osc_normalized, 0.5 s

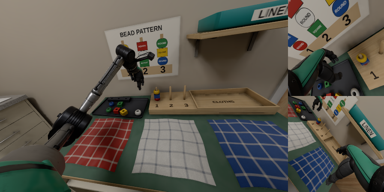R 515 -189 265, 9 1 -100, 74 67 7, 96, tips 15 -12 123, 21 106 124, 4 106 125, -13 107 122, -28 104 102. L 626 363 147, 0 0 -100, -92 -40 0, 41, tips 15 -19 124, 23 -75 125, 6 -75 125, -10 -40 66, -22 -39 60. Base. Head 32 17. Camera 201 49 379, 71 50 -50, 50 -85 -14

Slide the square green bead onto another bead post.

[0.000, 0.000, 0.000, 0.000, 0.000, 0.000, -1.00, 0.000, 0.000, 0.000, 0.000, 0.000, 0.000, 0.000, 0.000, 0.000, 0.000, 0.000, 0.000, 0.000, 0.000, 0.000, -0.192, 0.448, -0.211, -0.006, 0.004, 0.042, 0.13, 0.000, 0.000, 0.000, 0.000, 0.000, 0.000, 0.000, 0.000, 0.000, 0.000, 0.000, 0.000, 0.000, 0.000, 0.000, 0.000, 0.000, 0.000, 0.000, 0.000]
